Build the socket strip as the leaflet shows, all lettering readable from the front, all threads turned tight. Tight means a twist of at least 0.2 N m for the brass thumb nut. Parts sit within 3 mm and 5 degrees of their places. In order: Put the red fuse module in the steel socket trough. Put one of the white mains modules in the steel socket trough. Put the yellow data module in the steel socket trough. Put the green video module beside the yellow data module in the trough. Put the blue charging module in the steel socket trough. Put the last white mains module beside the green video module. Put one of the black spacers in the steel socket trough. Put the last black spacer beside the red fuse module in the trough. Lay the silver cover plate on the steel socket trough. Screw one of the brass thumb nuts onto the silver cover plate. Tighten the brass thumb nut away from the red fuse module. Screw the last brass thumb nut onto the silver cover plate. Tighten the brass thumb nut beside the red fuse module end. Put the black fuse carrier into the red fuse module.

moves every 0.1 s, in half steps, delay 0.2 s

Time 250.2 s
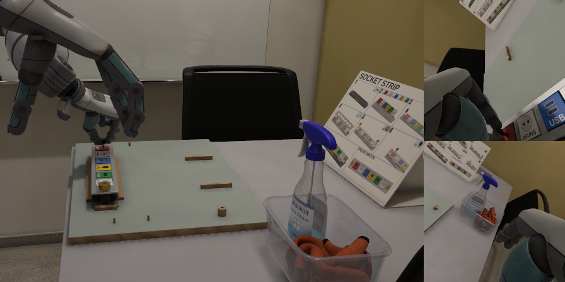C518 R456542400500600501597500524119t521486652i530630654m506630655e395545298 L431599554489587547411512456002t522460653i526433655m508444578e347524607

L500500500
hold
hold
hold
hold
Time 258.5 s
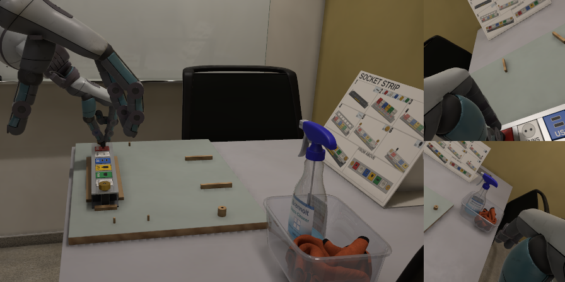C518 R456542399500600501597499524119t521486652i530630654m506630655e395545298 L430598554506600504410507456000t521450652i525434655m509446585e315532617

L501520502t505467485i507534483m500500497
L500522503m500500496
L500524503i507533483
L503528503m500499497
L503532503t507468486i507534483
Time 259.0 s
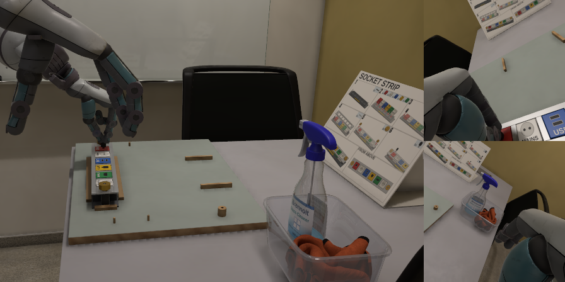C518 R455542399500600501597499524119t521486652i530630654m506630655e395545298 L430599554507600504410508456000t519447651i525436655m509445581e315532617

L503528503
L503504503
Li507535482
L503506503
R500500500
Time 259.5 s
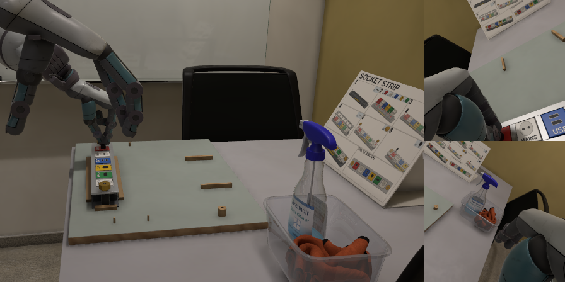C518 R456542400500600501597500524119t521486652i530630654m506630655e395545298 L431600554506600504410507456000t518447652i525436655m509444579e316532617

hold
hold
L500484503t507473488i506529486
L500460503t504500499i500502498m500501505
L500434500t503534503i497466502m500499508
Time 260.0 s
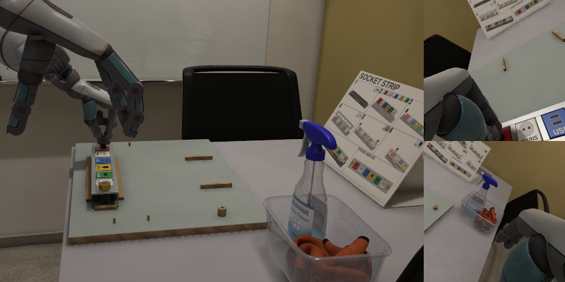C518 R456542399500600501597500524119t521486652i530630654m506630655e395545298 L431599554506600504410507456000t518447652i525436655m509444579e316532617

Re500500500 L496420498t502548501i496452500m500501512e492474499
L491408495500502500500t501544500i497458499m500501509e490470498
L484402493500504500500i499478497e486474498
L469408487500514503500i500493499m500500502e470480501
L451424480498526504500
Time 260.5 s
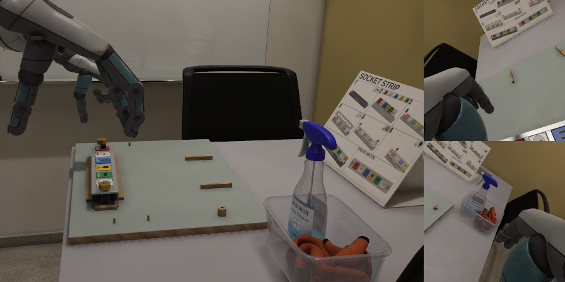C518 R456542399500600501597500524119t521486652i530630654m506630655e395545298 L429580554507600504410508457054t521492654i521391655m509446592e313528617

L439456475498538507500
L435484473496542508500
L443500477496536508500
L458502483498524507500
L478502489500512503500
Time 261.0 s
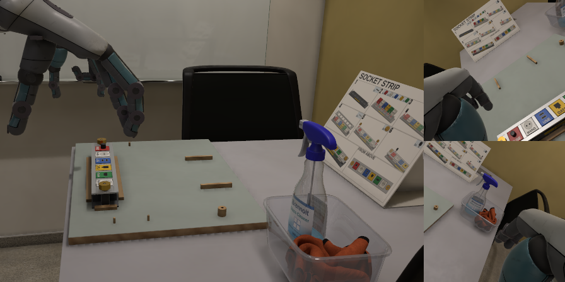C518 R456542400500600501597500524119t521486652i530630654m506630655e395545298 L414566547502600501401502486061t521497653i521387655m509445593e298528617

L493500495
hold
L501500502498500501500
hold
L500502500
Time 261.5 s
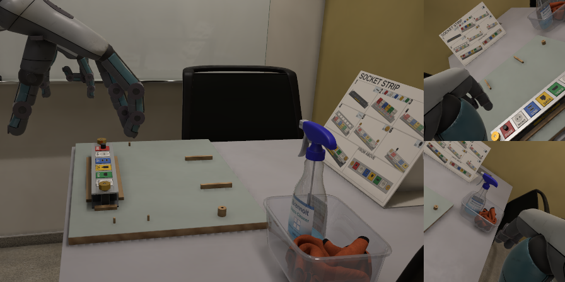C518 R456542400500600501597500524119t521486652i530630654m506630655e395545298 L411566546501600501400501492061t521497653i521387655m509445593e296529617

hold
hold
hold
hold
hold
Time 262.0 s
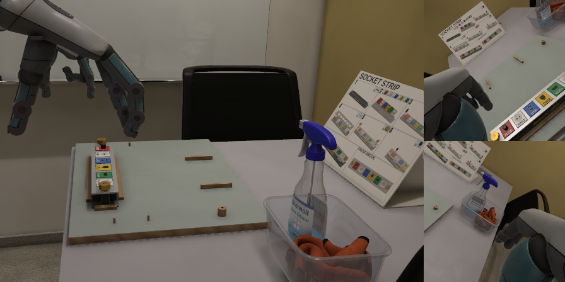C518 R456542400500600501597500524119t521486652i530630654m506630655e395545298 L411566546501600501400501492061t521497653i521387655m509445593e295529617

hold
hold
hold
hold
hold
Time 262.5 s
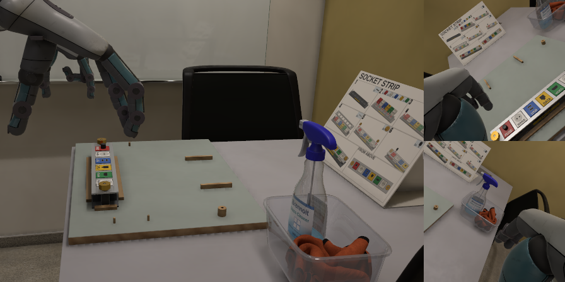C518 R456542400500600501597500524119t521486652i530630654m506630655e395545298 L411566546501600501400501492061t521497653i521387655m509445593e295529617

done
